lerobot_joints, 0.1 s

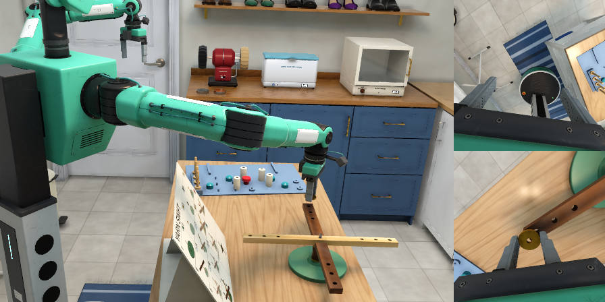R joints 91 85 -107 83 -87 74 -105, 471 -670 125, 1 0 -100, -98 -22 -1, 36. L joints 121 43 -103 96 -67 97 -129, 568 251 431, 0 0 -100, 0 -100 0, 110. Torso joints 729. Base. Camera -814 -1265 818, 75 55 -37, 60 -80 4
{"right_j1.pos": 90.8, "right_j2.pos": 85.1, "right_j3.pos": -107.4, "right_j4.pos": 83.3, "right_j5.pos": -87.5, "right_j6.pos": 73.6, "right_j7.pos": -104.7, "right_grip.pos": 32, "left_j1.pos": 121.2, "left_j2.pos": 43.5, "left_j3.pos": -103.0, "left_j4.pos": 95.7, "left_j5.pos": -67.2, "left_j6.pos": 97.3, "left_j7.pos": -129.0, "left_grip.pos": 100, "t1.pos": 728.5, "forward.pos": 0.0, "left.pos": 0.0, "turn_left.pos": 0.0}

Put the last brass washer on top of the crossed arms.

{"right_j1.pos": 90.5, "right_j2.pos": 90.9, "right_j3.pos": -106.3, "right_j4.pos": 84.4, "right_j5.pos": -88.0, "right_j6.pos": 74.8, "right_j7.pos": -109.3, "right_grip.pos": 24, "left_j1.pos": 121.1, "left_j2.pos": 43.5, "left_j3.pos": -103.0, "left_j4.pos": 95.6, "left_j5.pos": -67.2, "left_j6.pos": 97.3, "left_j7.pos": -129.0, "left_grip.pos": 100, "t1.pos": 728.5, "forward.pos": 0.0, "left.pos": 0.0, "turn_left.pos": 0.0}
